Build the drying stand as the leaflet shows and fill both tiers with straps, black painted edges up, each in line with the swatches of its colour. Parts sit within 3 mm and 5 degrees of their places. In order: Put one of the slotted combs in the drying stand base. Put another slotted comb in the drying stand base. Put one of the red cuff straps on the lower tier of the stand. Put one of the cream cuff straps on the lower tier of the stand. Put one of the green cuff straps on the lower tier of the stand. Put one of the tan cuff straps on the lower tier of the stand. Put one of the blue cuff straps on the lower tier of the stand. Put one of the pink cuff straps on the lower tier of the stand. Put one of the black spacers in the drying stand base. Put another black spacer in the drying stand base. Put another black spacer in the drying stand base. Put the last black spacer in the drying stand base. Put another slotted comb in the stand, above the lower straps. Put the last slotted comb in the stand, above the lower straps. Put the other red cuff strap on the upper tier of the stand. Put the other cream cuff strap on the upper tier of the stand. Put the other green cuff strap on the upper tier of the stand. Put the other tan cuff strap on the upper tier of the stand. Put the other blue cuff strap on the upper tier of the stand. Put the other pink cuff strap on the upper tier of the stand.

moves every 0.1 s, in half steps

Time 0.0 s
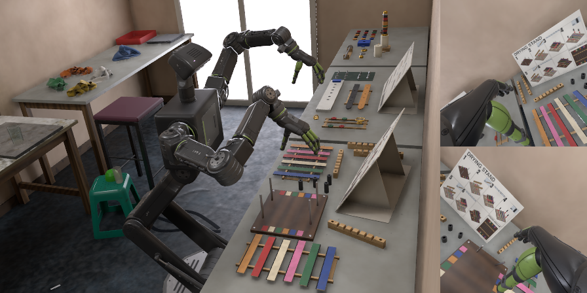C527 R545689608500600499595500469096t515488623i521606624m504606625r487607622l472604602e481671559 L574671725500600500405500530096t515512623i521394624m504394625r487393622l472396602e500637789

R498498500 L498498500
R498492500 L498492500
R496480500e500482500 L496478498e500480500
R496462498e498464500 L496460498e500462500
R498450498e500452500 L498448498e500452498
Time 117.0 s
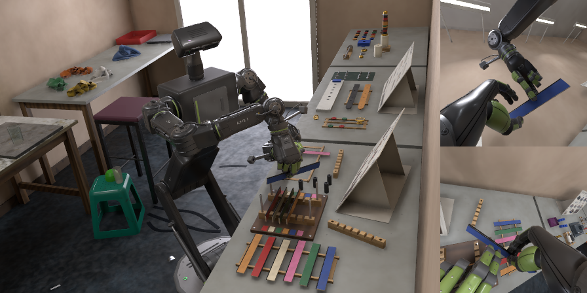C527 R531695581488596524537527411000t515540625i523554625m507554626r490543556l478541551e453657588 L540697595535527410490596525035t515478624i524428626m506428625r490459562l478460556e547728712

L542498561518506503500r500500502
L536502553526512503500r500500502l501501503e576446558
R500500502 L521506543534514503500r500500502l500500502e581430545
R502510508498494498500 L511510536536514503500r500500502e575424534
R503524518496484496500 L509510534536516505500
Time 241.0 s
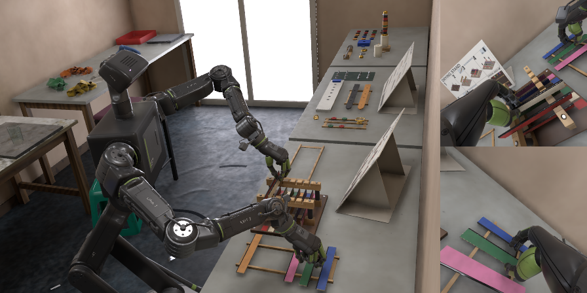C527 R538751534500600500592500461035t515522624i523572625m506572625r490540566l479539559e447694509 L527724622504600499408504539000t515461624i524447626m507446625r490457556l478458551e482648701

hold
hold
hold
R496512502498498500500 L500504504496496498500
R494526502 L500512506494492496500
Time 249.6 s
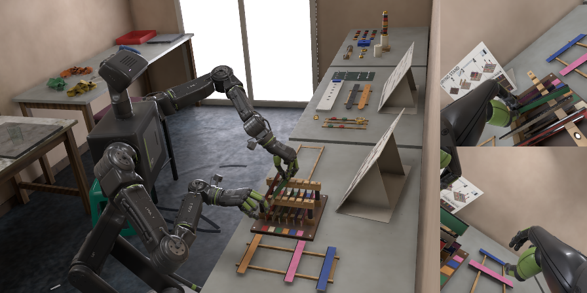C527 R504723565562574474569433472035t515522624i524571625m506572625r490540566l479539559e435710511 L533723620504600499408504538000t514463625i523450626m506447625r490458556l478458551e484647697

R478540485513502532500
R479542483513500532500 L498496500500500500500
R479540483513500532500
R479542483515502534500e487488482
R478542485515502534500 L498498500
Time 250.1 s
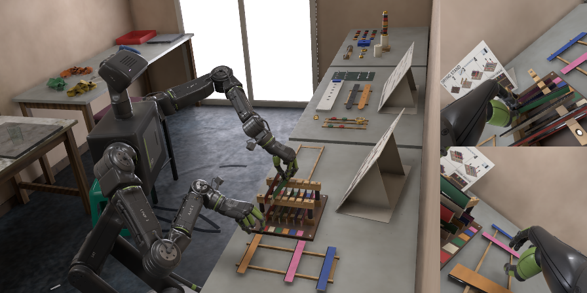C527 R498735561535592484585461464035t515522624i524571625m506572625r490540566l479539559e430709507 L533724621504600499408504538000t514463625i523450626m506447625r490458556l478458551e483648698

R480540485513500532500
R480542485513500532500
R480540485513502530500
R480538485513502528500
R484530488511500524500 Lt504487496i499501499r500499500
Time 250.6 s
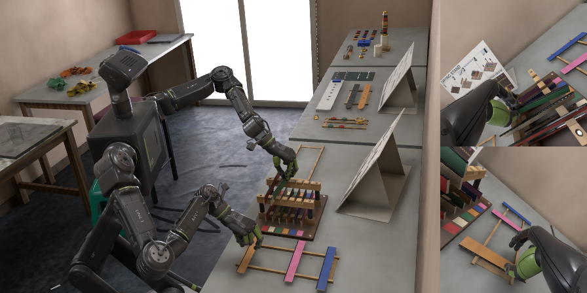C527 R492747557507600495591492460035t515522625i524571625m506572625r490540566l479539559e426707503 L533724621504600499408504538000t514463625i523450626m506447625r490458556l478458551e483648698

R488520492507500516500
R494508498504500508500
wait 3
R498498500
hold
hold
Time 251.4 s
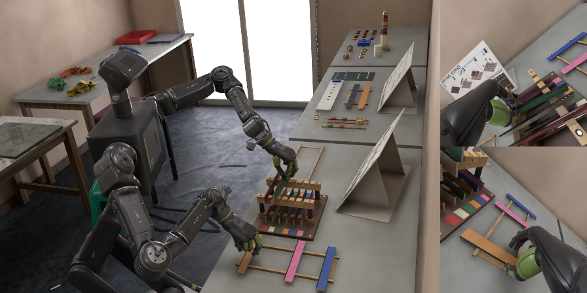C527 R490750556499600499592501460035t515522625i524571625m506572625r490540566l479539559e425706502 L533724621504600499408504538000t515462625i523449626m506447625r490457556l478458551e483648698

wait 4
R498500500 Li500502498m500505497
hold
hold
hold
L500500500498494498500
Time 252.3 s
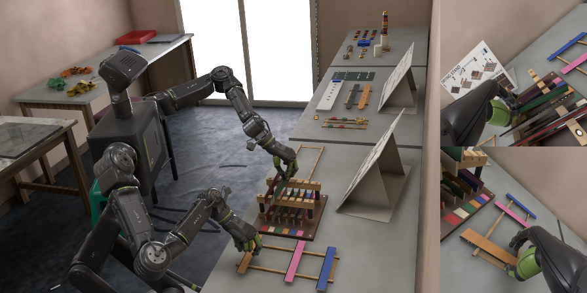C527 R490751556499600499592501460035t515522625i524571625m506572625r490540566l479539559e425706502 L533724621504600499408504538000t515462625i523449626m507447624r490457556l478458551e483648698

L500502500496488498500
L498504498498486498500
L498504500498488498500
L500500500498492498500
L500498502
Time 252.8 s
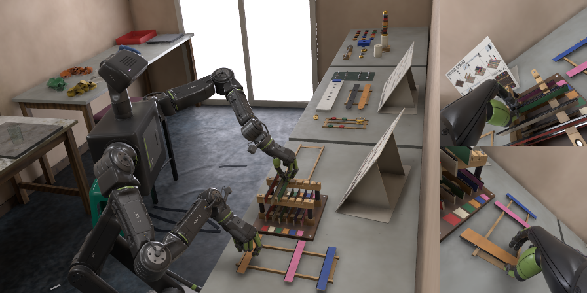C527 R490751556499600499592501460035t515522625i524571625m506572625r490540566l479539559e425706502 L534725620506600497404507528000t515462625i523449626m507447624r490457556l478458551e484650697

hold
hold
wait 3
R498514502500498500500 L498504502502500502500
R496528504498496498500 L498510502i500501499
R496530504e494504500 L498514500500500502500
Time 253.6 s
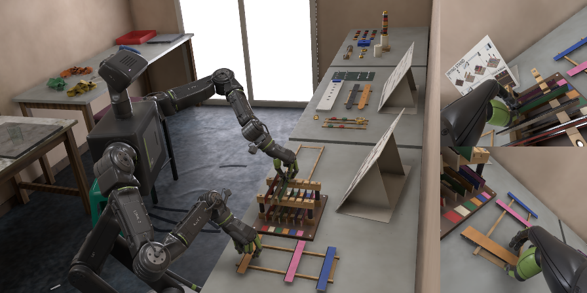C527 R490754556499600498592500462035t515522625i524571625m506572625r490540566l479539559e424707503 L534726620505600498404506528000t515462625i523449626m507447624r490457556l478458551e485650696

R496520502t500506500i500495500m500495500 L496514500
R498510500 L498514502
Rt500505500i500495500m500495500 L498514502
Rt500505500i500494500m500495500
Rt500501500i500499500m500495500
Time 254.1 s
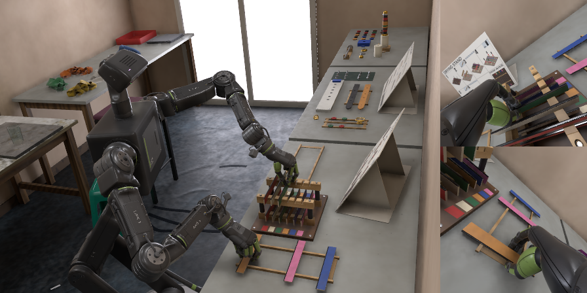C527 R490757556500600498593500462026t515526625i524566626m506567626r490540566l479539559e424708503 L534730620505600498404506528000t515462625i524449626m507447624r490457556l478458551e485652696

Rt501505499i499498499m500498499
Rr500501498l500500498
Rm500500499r500500497
Rm500499499l500500497
Rr499500497
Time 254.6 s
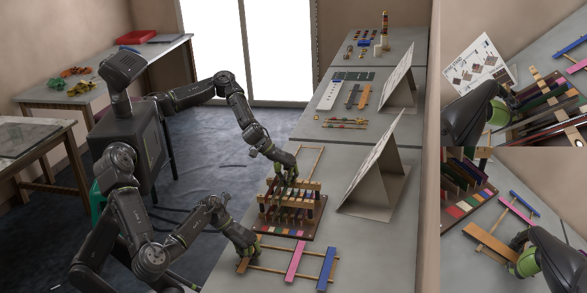C527 R490757556499600498593500462025t515526625i523566625m506567625r491540563l479539557e424708503 L534730620505600498404506528000t515462625i524449626m507447624r490457556l478458551e485652696

hold
hold
Rr500501499l500501499 Lt502493498i500501500m500502499
L498500500t501500500i500499500m500501500
Lt500502500i500498501m500498500
R500496500 L498498500t500504500i500496501m500496500
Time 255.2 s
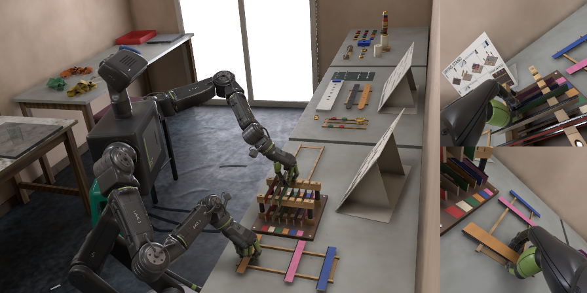C527 R490757556499600498593500462025t515526625i523566625m506567625r490541561l478540555e424708503 L534730620505600498404505528003t515465625i524449626m507446624r490457556l478458551e485652696

R500480500 L498492502t500504500i501492502m500495500
R500460502 L498484502i500494501m500498500
R498436502 L498476502t500499500i500493500r500501502l501502502
R498420502 L496468502t500501500i500491500m500496501r500502506l500501502e496478500
R506408506502500502500 L492462502498500496500t500503500i500491499m500493501r500501505l501502506
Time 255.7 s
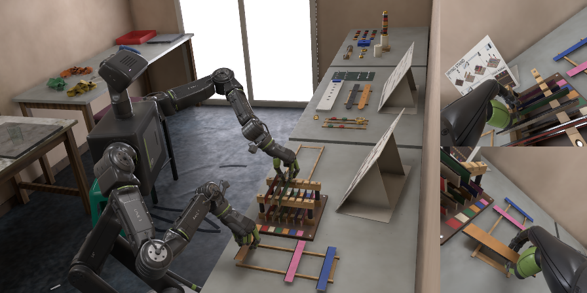C527 R490742556500600498592500462025t515526625i523566625m506567625r490541561l478540555e427705502 L534724620505600498404506528012t515468625i523440628m507440625r490459560l478459553e484649697

R518406515502500504500e554474512 L484464499496500490500i501491499r500501503l500500504
R535414529502500508500t499505499i500498500e573474528 L474470501495500480500i500497498r500500502l500501502
R551426542504500512500 L464476499491502472500r500500502l500500502
R560436550506498514500 L458480499489504468500i500501499r500500502
R564444554505498516500e588454553 L456482499487504466500r500500502
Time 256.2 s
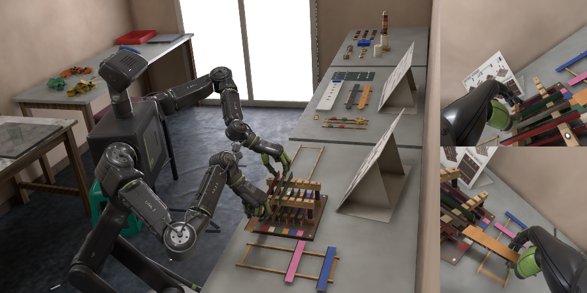C527 R502722566490599503592511463025t514527625i523567626m506567625r490541561l478540555e445699511 L526717619528596490409529529020t515470625i523436625m507436625r490459564l478460558e482650702

R566448554505500516500e585426545 L458480497487502466500r500500502l500500502
R568448554506500514500e575414540 L460480493487502466500
R568450552508500514500e567414548 L466480491489504466500r500501501
R568450552508502514500e558432560 L472482489489504466500r500501501l501501500
R564450550506502514500 L480482485487502466500
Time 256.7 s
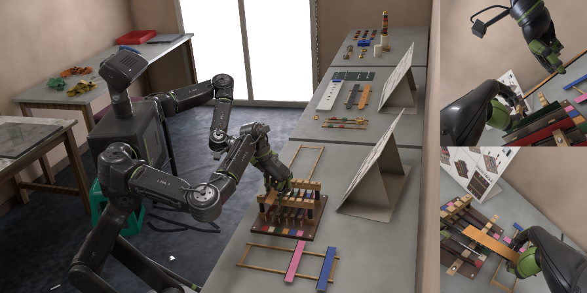C527 R521709581475596508589527463025t514527625i523567626m506567625r490541561l478540555e465678525 L519711616556580479424560526020t515471625i524436625m507436625r490460566l479461559e482658704

R559456548506500512500 L487484482487502468500
R547464537506500508500 L495482478489504466500
R531474525504500506500t501504499e519468541 L501482474489504466500e509526470
R516486511e509476518 L507480472489502466500e511518466
L511480468487502466500e511524464
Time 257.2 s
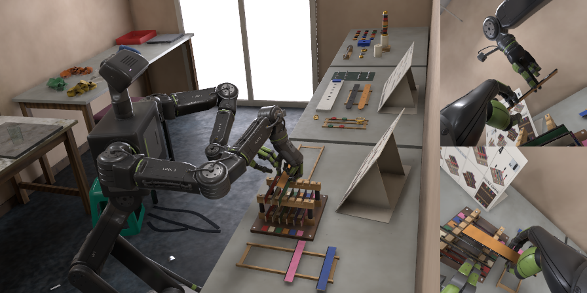C527 R530703588468594511587534464025t514527624i523567626m506567625r490541561l478540555e472669539 L520706610577556470447583520020t515471625i524436625m507436625r490460566l479461559e485666698

L513482468489502468500e509526466
L515482472489502470500e507524468
L511488478491502476500e507516474
L507490484495502482500
L502492492496502490500
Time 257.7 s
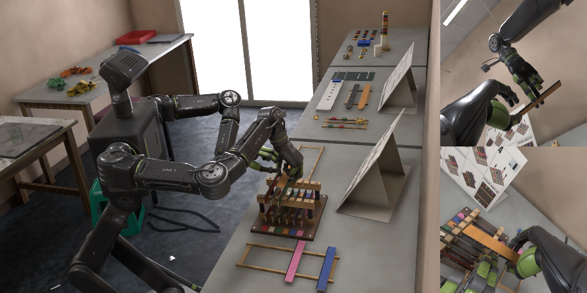C527 R530703588468594511587534464025t514527624i523567626m506567625r490541561l478540555e472669539 L524702604586535464468594514020t515471625i524436625m507436625r490460566l479461559e487671690

hold
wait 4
L498498498
hold
hold
hold
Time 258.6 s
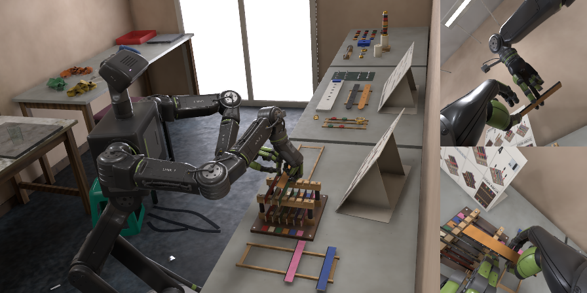C527 R530703588468594511587534464025t514527624i523567626m506567625r490541561l478540555e472669539 L524702603587535464468594514020t515471625i524436625m507436625r490460566l479461559e487671690

L504504494494496504500
L514508488488494506500t500493499i500504500m500505500
L524510487490496506500
L526510485i500504500m500505500
L518506491498498500500t500496500i500504500m500505500
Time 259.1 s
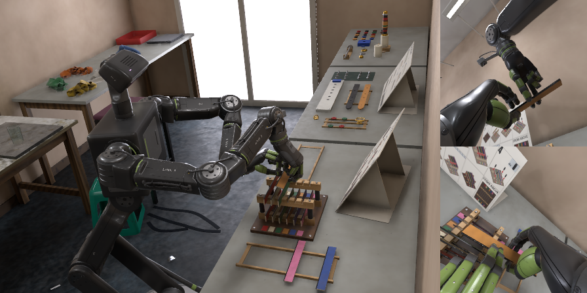C527 R530703588468594511587534464025t514527624i523567626m506567625r490541561l478540555e472669539 L529705600586536464464593507009t515464624i524440625m507441625r490460566l479461559e487675687

Li500504500m500505500
L498498500500500500500t500497500i500505500m500505500
Lt500496500i500505500m500506500
Lt500501500i500505500m500501500
Lt501499500i500501500m499502499
